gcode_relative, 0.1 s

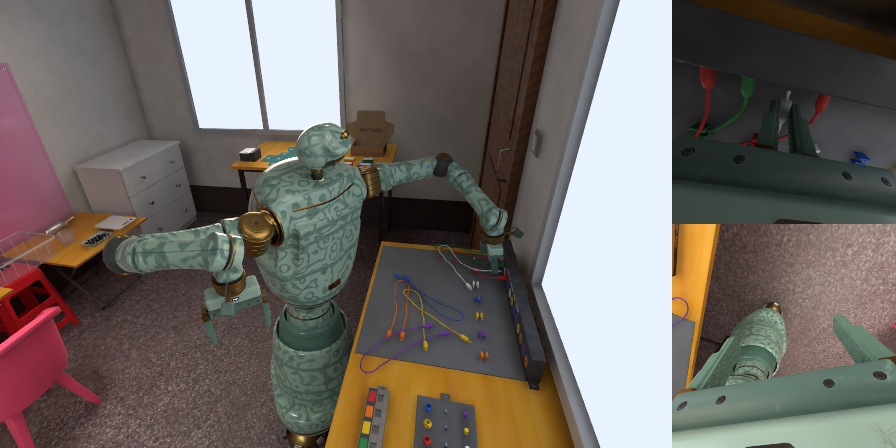R 298 -427 259, 0 1 -100, -36 -93 -1, 110. L 520 459 44, 14 8 -99, 51 -86 0, 12. Base. Camera 903 -694 860, -63 61 -48, 71 70 -5

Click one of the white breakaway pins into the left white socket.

T2 G91 G1 X0.0 Y0.0 Z0.0 A0.0 B0.0 C0.0 S0.0
